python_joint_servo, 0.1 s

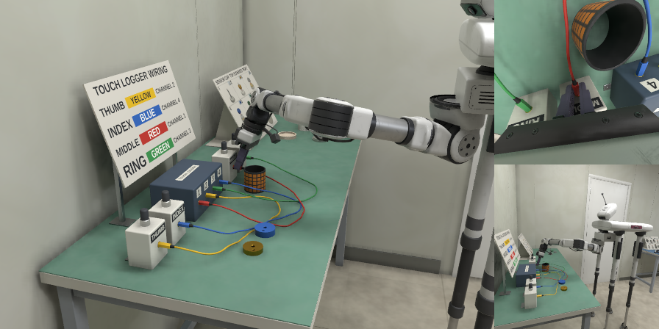R joints -40 104 95 95 -84 -80 -56, 842 -42 54, 32 14 -94, -1 99 15, 12. Torso joints 505. Base. Camera 398 1232 563, 29 -89 -35, -95 -31 -1
arm.servo_j([-0.695, 1.823, 1.657, 1.661, -1.458, -1.394, -0.977])
arm.gripper.move(0.012)
torso.move(0.505)
base.move(0.000, 0.000, 0.000)

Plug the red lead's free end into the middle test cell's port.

arm.servo_j([-0.701, 1.826, 1.661, 1.672, -1.457, -1.388, -0.984])
arm.gripper.move(0.000)
